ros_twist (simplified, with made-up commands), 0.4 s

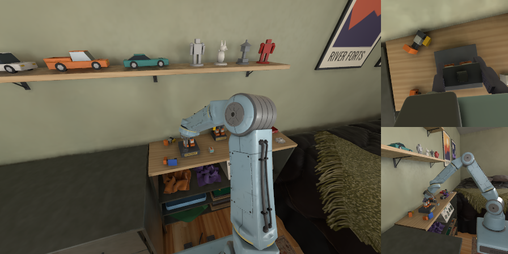R 646 54 108, 64 1 -76, 2 -100 1, 51. Base. Camera 27 164 587, 81 -20 -55, -23 -97 0

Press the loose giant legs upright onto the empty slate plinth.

twist: {linear: {x: -0.002, y: 0.000, z: -0.017}, angular: {x: 0.00, y: 0.00, z: 0.00}}
gripper: {position: 0.041}
cmd_vel: {linear: {x: 0.000, y: 0.000}, angular: {z: 0.000}}
